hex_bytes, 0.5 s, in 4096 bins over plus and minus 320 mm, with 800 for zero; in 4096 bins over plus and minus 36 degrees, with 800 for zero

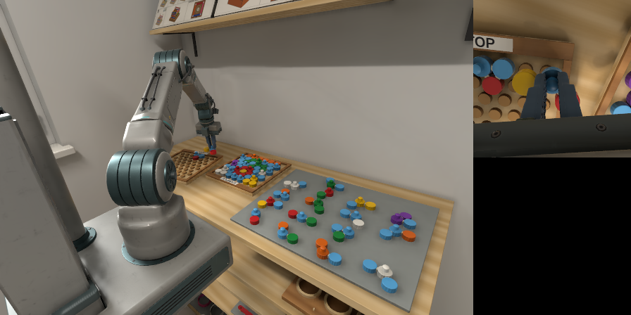R -155 437 1132, 5 99 14, 94 0 -35, 12. Base. Camera 524, -4 41 91, 100 9 0

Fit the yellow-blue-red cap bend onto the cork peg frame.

85D53983F7B07F29E9FFF800800800
